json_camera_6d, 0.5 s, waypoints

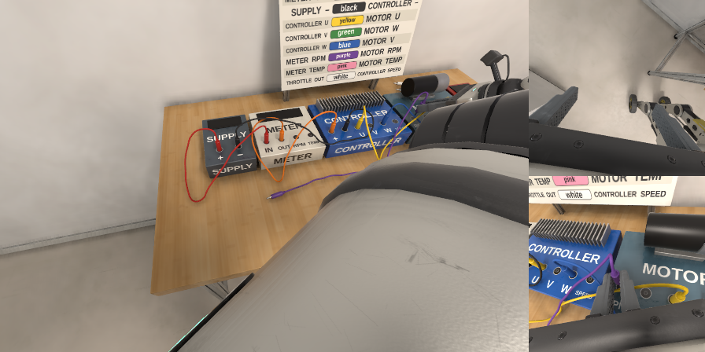R 448 -193 605, -47 -13 87, 79 -50 35, 11. L -487 297 111, -11 44 89, 83 -46 33, 110. Base. Head -43 54. Camera 479, 0 -58 -81
{"right": {"position": [0.448, -0.193, 0.605], "rotation": [-0.392, -0.857, -0.335, 0.790, -0.499, 0.355], "gripper": 0.011}, "left": {"position": [-0.487, 0.297, 0.111], "rotation": [-0.552, -0.774, 0.310, 0.827, -0.459, 0.325], "gripper": 0.110}, "base": [0.000, 0.000, 0.000], "head": [-0.745, 0.949]}

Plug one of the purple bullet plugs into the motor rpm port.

{"right": {"position": [0.449, -0.187, 0.611], "rotation": [-0.391, -0.857, -0.335, 0.790, -0.499, 0.355], "gripper": 0.000}, "left": {"position": [-0.487, 0.297, 0.111], "rotation": [-0.552, -0.774, 0.310, 0.827, -0.459, 0.325], "gripper": 0.110}, "base": [0.000, 0.000, 0.000], "head": [-0.745, 0.949]}
